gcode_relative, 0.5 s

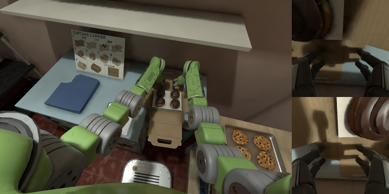R 691 -171 21, 24 0 -97, 0 100 0, 83, tips 18 -50 147, 18 50 147, -18 50 147, -18 -50 147. L 692 20 21, 24 0 -97, 0 100 0, 84, tips 18 50 146, 18 -50 147, -18 -50 146, -18 50 147. Base. Head 8 57. Camera 104 9 743, 54 8 -84, 14 -99 0

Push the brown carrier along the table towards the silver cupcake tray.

T1 G91 G1 X-0.3 Y-0.3 Z0.7 A0.0 B0.0 C0.0 S83.9
T2 G91 G1 X-0.3 Y0.3 Z1.5 A0.0 B0.0 C0.0 S77.3
T2 M100 (thumb) 0.1 -4.5 -0.8
T2 M100 (index) 0.0 5.9 -1.1
T2 M100 (middle) 0.0 6.5 -2.1
T2 M100 (ring) 0.0 -4.5 -0.4
